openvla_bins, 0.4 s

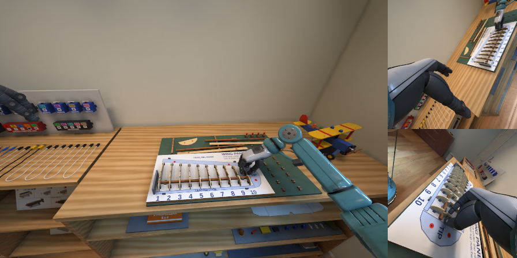R 222 183 552, -8 84 53, -100 -10 1, 4, tips 15 32 125, 16 61 125, 7 43 73. L -368 1 227, 0 85 52, -37 49 -79, 96, tips 15 12 123, 21 -106 124, 4 -106 125. Base. Head -19 32. Camera 487, 0 -85 -52

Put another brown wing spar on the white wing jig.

128 110 117 128 128 128 25 128 126 128 128 130 128 128 128 128 128 128 128 128 128 128 255 128 128 128 128 128 128 128 128 128 128 128 128 128 128
